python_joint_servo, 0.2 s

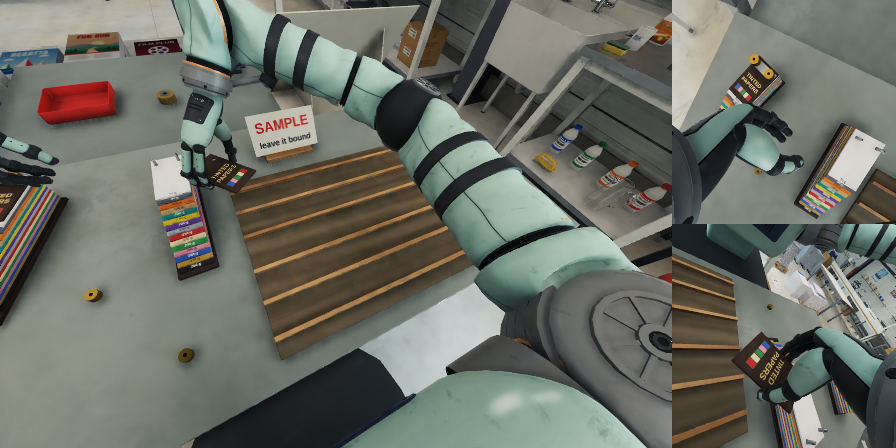R joints 95 32 -57 67 -101 117 66, 515 -8 121, -1 -1 -100, -69 72 0, 53, tips 15 6 105, 18 71 105, 3 71 106. L joints 133 67 -126 88 -68 74 -98, 571 212 147, -10 -72 -69, -25 -65 72, 30, tips 13 -18 104, 20 -60 106, 5 -61 105. Torso joints 176. Base. Head -26 46. Camera 175 -34 429, 46 -30 -84, -42 -90 9
right.servo_j([1.656, 0.559, -0.988, 1.165, -1.771, 2.048, 1.144])
right.gripper.move(0.053)
right.move_thumb(0.015, 0.006, 0.105)
right.move_index(0.018, 0.071, 0.105)
right.move_middle(0.003, 0.071, 0.106)
left.servo_j([2.326, 1.170, -2.194, 1.536, -1.187, 1.296, -1.715])
left.gripper.move(0.030)
left.move_thumb(0.013, -0.018, 0.104)
left.move_index(0.020, -0.060, 0.106)
left.move_middle(0.005, -0.061, 0.105)
torso.move(0.176)
base.move(0.000, 0.000, 0.000)
head.move(-0.449, 0.801)

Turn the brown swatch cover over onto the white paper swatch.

right.servo_j([1.655, 0.467, -0.923, 1.069, -1.820, 1.882, 1.425])
right.gripper.move(0.039)
right.move_thumb(0.015, 0.022, 0.104)
right.move_index(0.018, 0.061, 0.104)
right.move_middle(0.003, 0.065, 0.105)
left.servo_j([2.326, 1.171, -2.194, 1.536, -1.187, 1.296, -1.716])
left.move_thumb(0.013, -0.017, 0.105)
left.move_index(0.020, -0.061, 0.106)
